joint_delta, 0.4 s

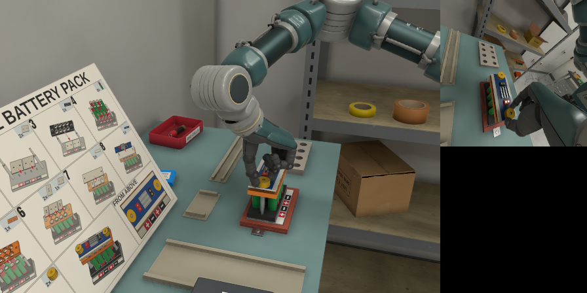R joints 109 15 -111 91 120 -110 -161, 450 -42 104, 0 -1 -100, -62 -79 1, 10, tips 15 27 125, 16 61 126, 6 43 74, -10 40 66, -21 39 59. Torso joints 627. Base. Camera 289 666 517, 30 -85 -44, -94 -33 0

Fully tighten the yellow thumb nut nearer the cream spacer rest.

R493559479445666601804490t502510498i501493497m500500495r500500495l501501495 T501 B500500500
